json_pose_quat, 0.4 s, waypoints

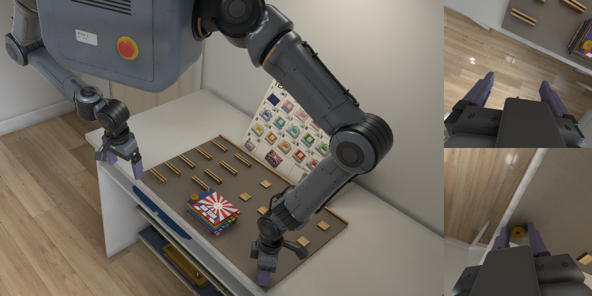R 5 -401 25, 1 0 -100, 97 25 1, 39. L 93 84 165, 17 -3 -99, -22 -98 0, 94. Base. Camera -803 -502 1053, 76 24 -60, 36 -93 8
{"right": {"position": [0.005, -0.401, 0.025], "rotation": [0.002, 0.613, 0.790, 0.003], "gripper": 0.039}, "left": {"position": [0.093, 0.084, 0.165], "rotation": [0.007, 0.990, -0.109, 0.086], "gripper": 0.094}, "base": [0.000, 0.000, 0.000]}

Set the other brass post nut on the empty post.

{"right": {"rotation": [-0.001, 0.618, 0.786, -0.001], "gripper": 0.000}, "left": {"position": [0.093, 0.085, 0.165]}}
